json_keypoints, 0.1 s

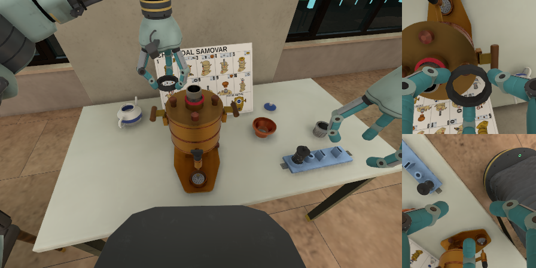R 316 -308 309, 0 0 -100, -55 84 0, 60, tips 0 -38 147, 33 19 146, -33 19 146. L 531 78 316, 0 1 -100, -47 88 0, 53, tips 0 34 146, 30 -17 146, -30 -17 146. Base. Camera 105 -3 572, 67 -1 -74, -2 -100 0
{"right": {"points": [315.7, -308.1, 428.8, 337.6, -341.8, 308.8, 293.8, -274.8, 308.7], "thumb": [0.0, -37.8, 146.7], "index": [32.9, 18.9, 146.4], "middle": [-33.0, 19.4, 146.3]}, "left": {"points": [530.9, 77.4, 435.7, 514.1, 110.1, 315.9, 548.3, 46.1, 315.6], "thumb": [0.0, 34.2, 146.1], "index": [30.0, -16.9, 146.0], "middle": [-29.6, -16.9, 146.3]}, "base": [0.0, 0.0, 0.000]}

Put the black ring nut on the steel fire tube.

{"right": {"points": [315.6, -308.4, 428.7, 337.6, -342.3, 308.7, 293.7, -275.1, 308.6], "thumb": [0.0, -38.0, 146.2], "index": [33.7, 19.7, 146.9], "middle": [-33.8, 19.6, 146.6]}, "left": {"points": [533.5, 26.4, 443.5, 518.3, 51.4, 323.6, 549.2, 2.8, 323.4], "thumb": [0.0, 22.4, 142.6], "index": [14.2, -8.1, 140.9], "middle": [-13.8, -7.9, 140.7]}, "base": [0.1, 0.2, -0.001]}
